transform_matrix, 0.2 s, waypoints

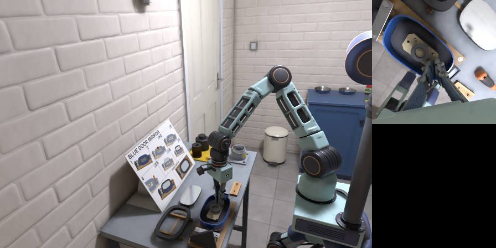R 388 146 869, 0 0 -100, 83 -55 0, 7. Base. Camera 107 967 1601, 42 -82 -40, -90 -43 -6
matrix: 0.552 0.834 -0.002 0.388 0.834 -0.552 0.002 0.146 0.001 -0.003 -1.000 0.869; gripper: 0.007
base: 0.000 0.000 0.000

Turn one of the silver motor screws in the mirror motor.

matrix: 0.842 0.540 0.000 0.386 0.540 -0.842 0.004 0.149 0.002 -0.003 -1.000 0.869; gripper: 0.006
